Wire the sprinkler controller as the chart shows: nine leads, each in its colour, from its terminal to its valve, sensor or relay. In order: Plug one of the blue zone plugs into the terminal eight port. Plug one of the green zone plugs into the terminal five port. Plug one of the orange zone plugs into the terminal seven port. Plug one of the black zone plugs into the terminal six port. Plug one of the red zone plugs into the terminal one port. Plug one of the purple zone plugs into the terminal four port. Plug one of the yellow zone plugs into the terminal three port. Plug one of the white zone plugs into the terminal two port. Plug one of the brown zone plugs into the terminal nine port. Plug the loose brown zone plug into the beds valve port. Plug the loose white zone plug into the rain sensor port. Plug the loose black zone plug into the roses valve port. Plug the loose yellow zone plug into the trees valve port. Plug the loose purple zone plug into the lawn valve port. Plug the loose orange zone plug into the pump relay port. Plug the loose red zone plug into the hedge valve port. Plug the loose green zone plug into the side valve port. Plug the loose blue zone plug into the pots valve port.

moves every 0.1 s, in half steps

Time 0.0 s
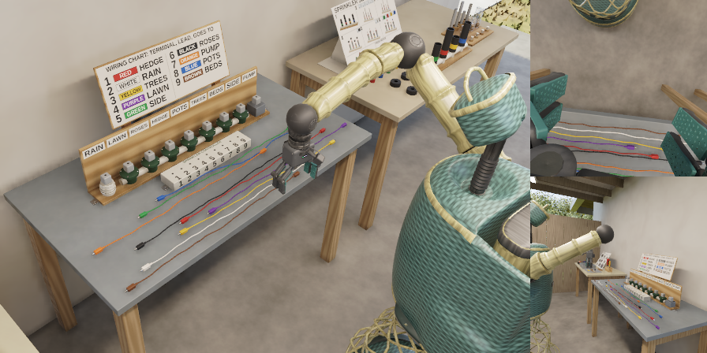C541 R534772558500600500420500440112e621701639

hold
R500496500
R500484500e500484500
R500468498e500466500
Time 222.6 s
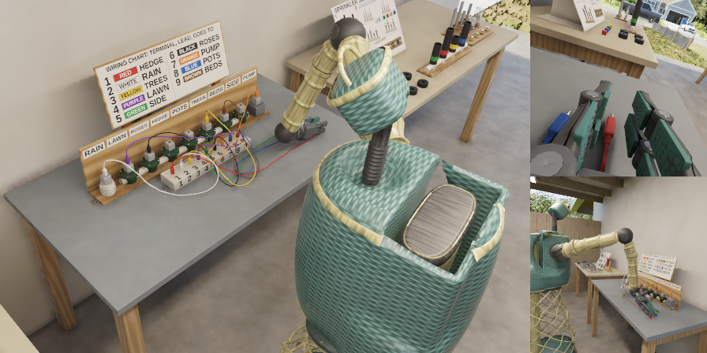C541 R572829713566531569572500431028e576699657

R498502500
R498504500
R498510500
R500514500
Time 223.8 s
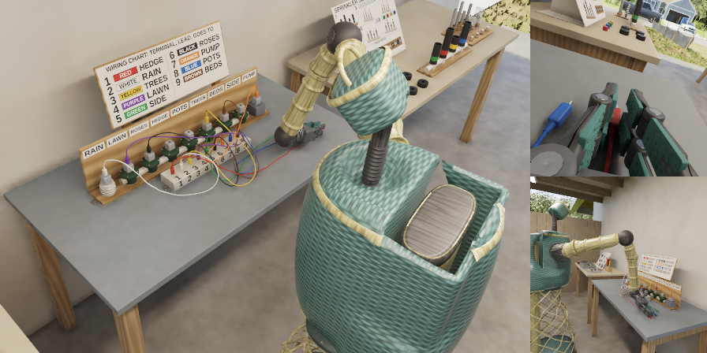C541 R572833713566531569572500431014e573703657

Re504502502
hold
hold
R498490498
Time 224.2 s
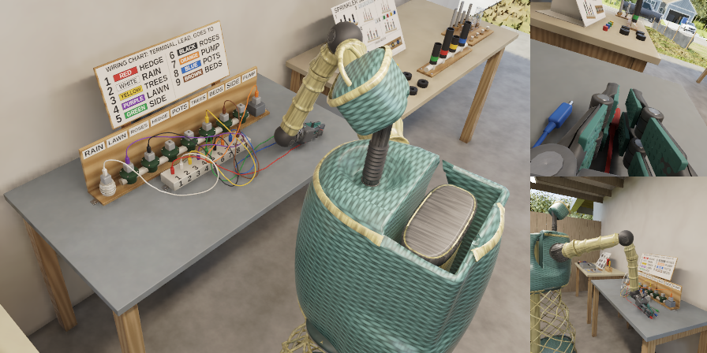C541 R572833713566531569572500431012e574703658

R496478496498500502500
R487456491495502507500e531460493
R479438486489502509500e545440487
R466422481485504514500e554426481
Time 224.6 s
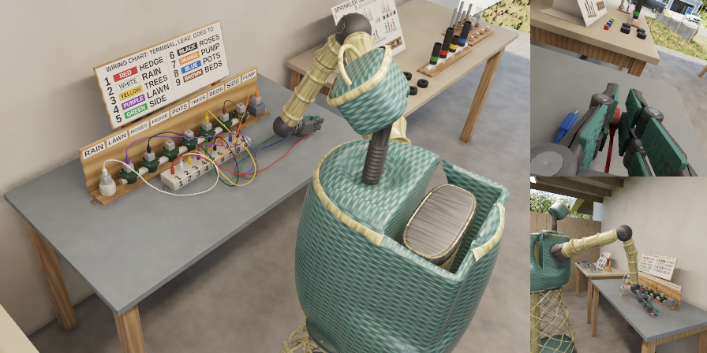C541 R569823712564539566572500430012e580695656

R453414477482506518500e560424476
R439414474480506520500e556432474
R431420473480506520500e548444477
R423428472480506520500e536458480
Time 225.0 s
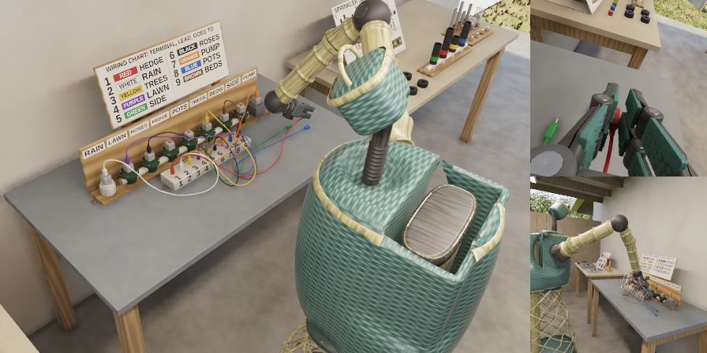C541 R555806706559557557569500428012e591680651

R417436470480506522500e527468485
R409442471480506522500e515478488
R404448469480506522500e505486491
R400454468480504522500e500494496
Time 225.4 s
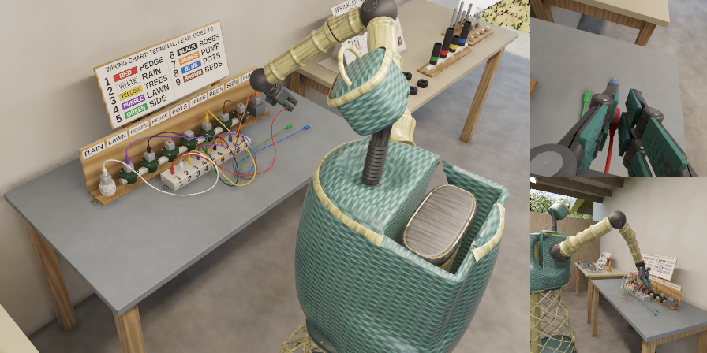C541 R536794700551573545566500425012e595675648

R400458468480504522500e492496499
R398464468480506524500e484500500
R394468468480506524500e480506502
R394472468480504524500e476510504
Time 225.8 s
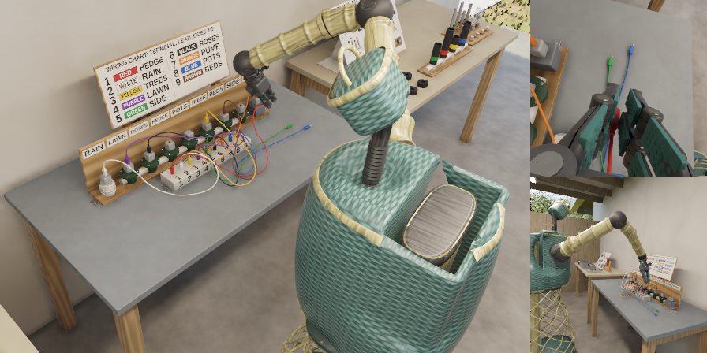C541 R514786693539586532563500422012e592675648

R394474468480504524500e472510505
R392480467480504524500e466514505
R390482467482506526500e464518506
R390486467482506526500e462520506
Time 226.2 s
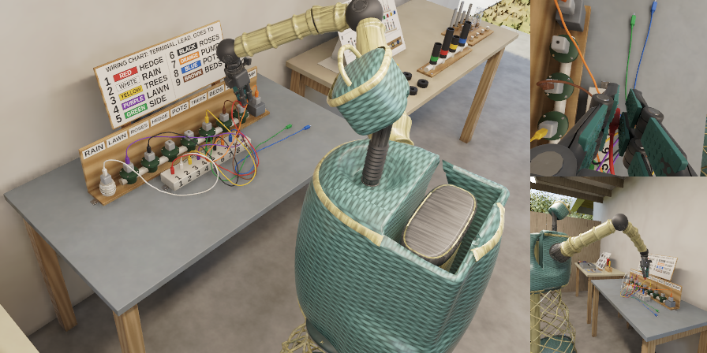C541 R491781686524595519560500420012e584677648

R390488467482504526500e460522506
R390494467480504526500e458524506
R390498467482506526500e454528507
R390502465482506526500e457534508
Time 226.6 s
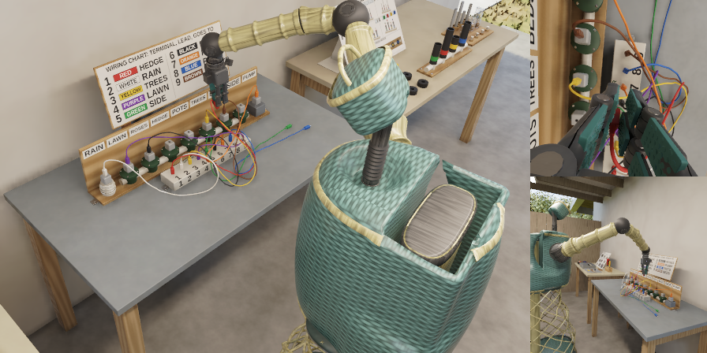C541 R471780680509599507558500418012e575681649

R390506465482506526500
R390512467482504526500
R392520467483504528500
R396530466485506528500e459552510
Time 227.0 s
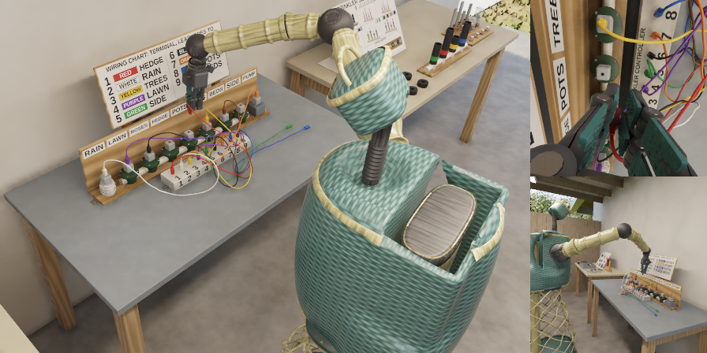C541 R447782673492599494555500417012e564689650

R404540467484506526500
R421552474486506523500
R440558478490504519500
R464558485493502513500
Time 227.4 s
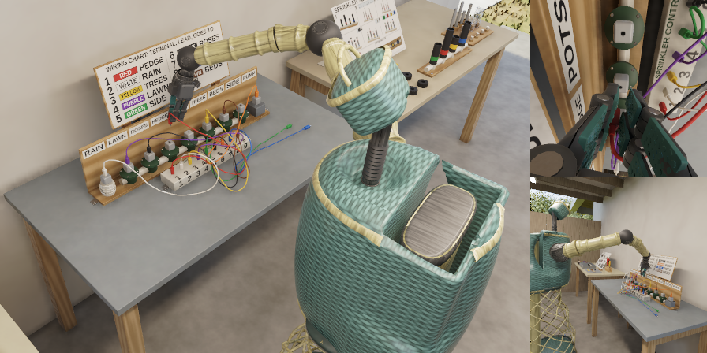C541 R429793667475596485552500415012e556700651

R481552492
R494540497
R498524498
R502512498
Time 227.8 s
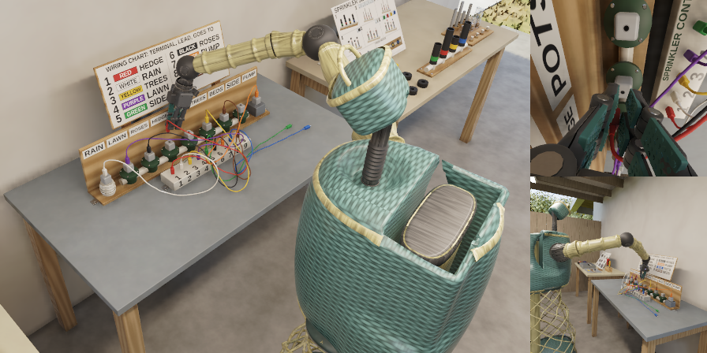C541 R428800667473595484552500415012e553704652

hold
hold
hold
hold
R500502498
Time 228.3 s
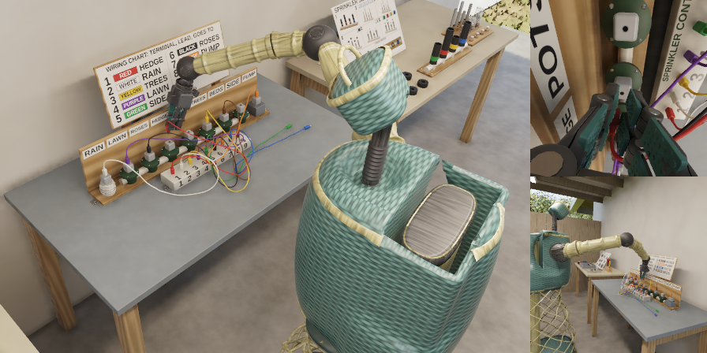C541 R428801667473595484552500414012e553704652

R500508496
R501514494
R503520492
R503522494e505514506
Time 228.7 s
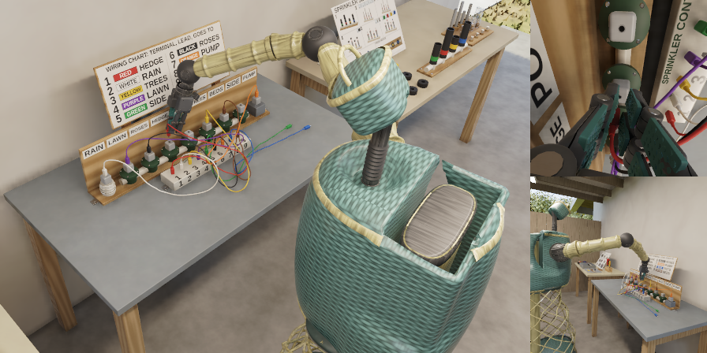C541 R428804666473595484552500414012e553705652

R503522494
R502522496
R500522498
R500520498
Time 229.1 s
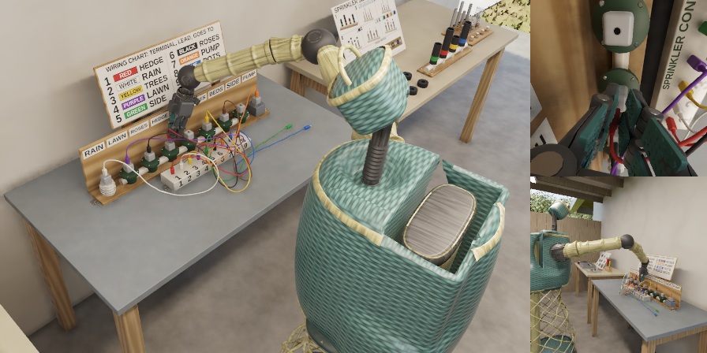C541 R429809665473595484552500415012e553708653

R500518498
R500522500
R500524500
R500524500
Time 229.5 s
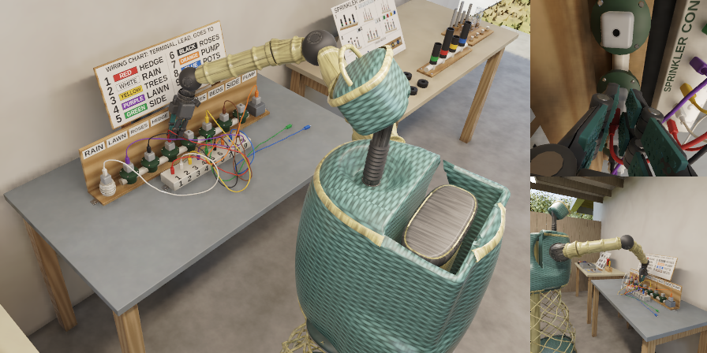C541 R429811665472595484552501414012e553710653

R500522498
hold
R500518498502500498500
hold
hold
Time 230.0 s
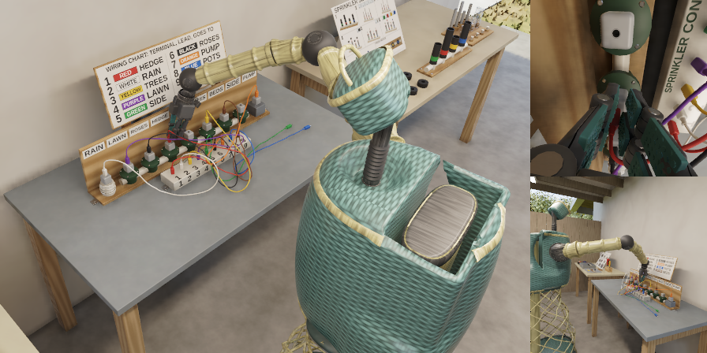C541 R429811665472595484552501414012e553710654

R500510498
R500504498
R500500498
R500496498500500498510
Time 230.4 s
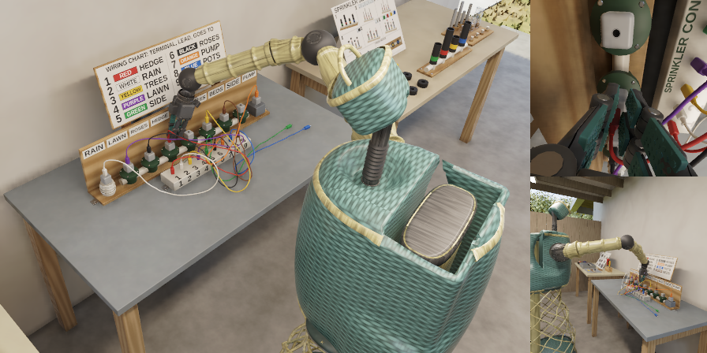C541 R429811665472595484552501414012e553709653

hold
hold
hold
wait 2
R504488502
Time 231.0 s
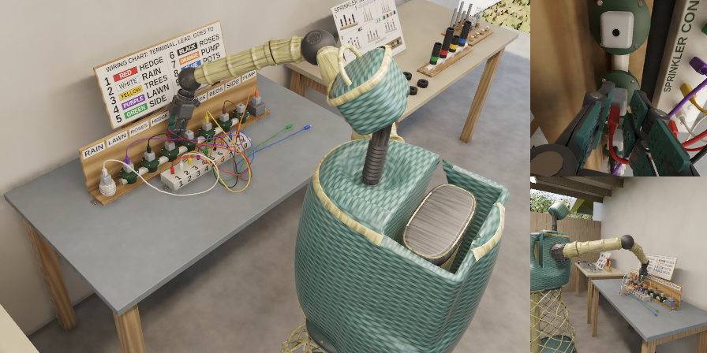C541 R429811665473595484552500414022e553709653

R508474503
R517452508502500500500
R525436514502500498500e530472503
R536424521505498491500e534462499
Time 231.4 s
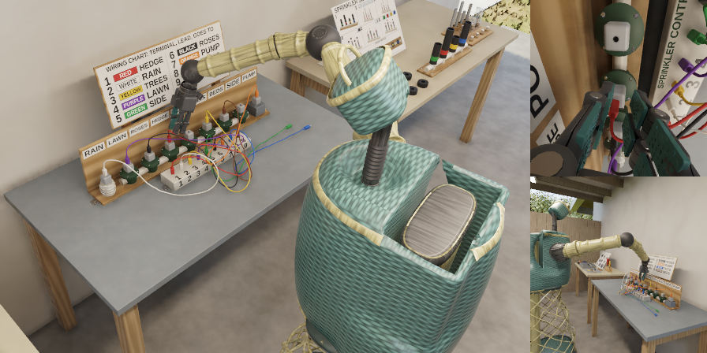C541 R432801667473595485552501414022e557704653

R549424527509498485500
R559434532512496479500
R572450537516496474500
R583470542519496470500
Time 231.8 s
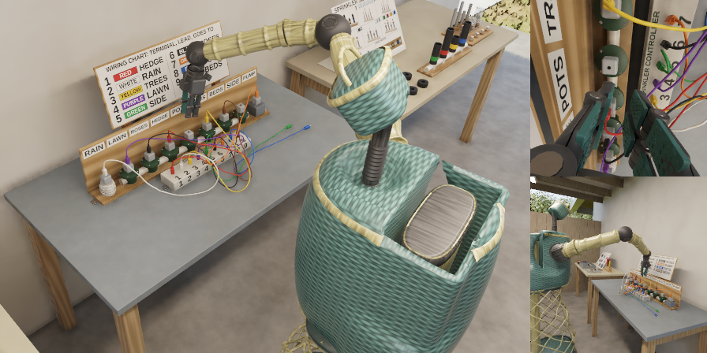C541 R443789673484598491553501415022e563693652

R591484545521494468503e515462488
R593498547521494466500e513474493
R593506547521496468500
R593514547521496468500
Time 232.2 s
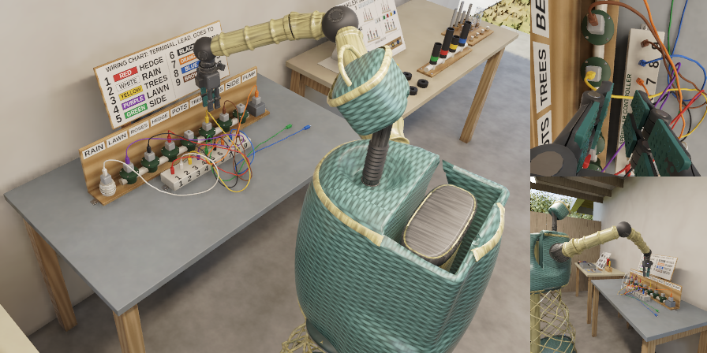C541 R465787684509599507557501418025e567686650

R593516547521494468500
R593520545523494468500e499482492
R591524545523496468500e497488494
R591528545523496468500e493490493
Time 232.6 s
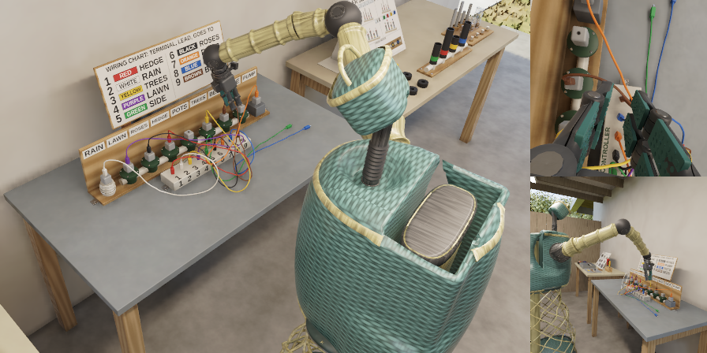C541 R484791694530593523560501420025e569682648

R591530545523494468500e489492493
R589532543525494469500e487496493
R589536543525496469500e481502496
R587540542523496470500e476506496
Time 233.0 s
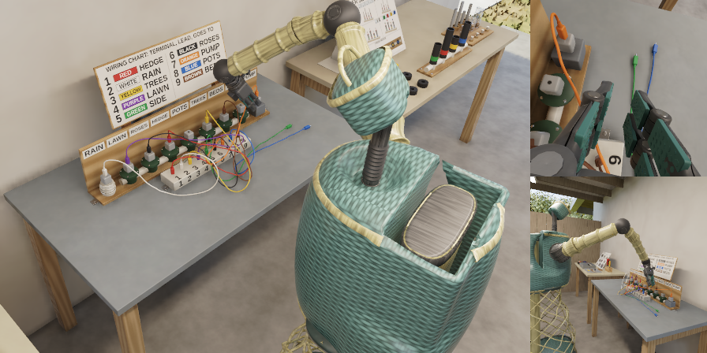C541 R504798704548579539563501422025e567682647

R585542542523494470503e472512499
R583546542525494471503e468520499
R582550540525496471500e460530502
R578554538525496471500e454538503
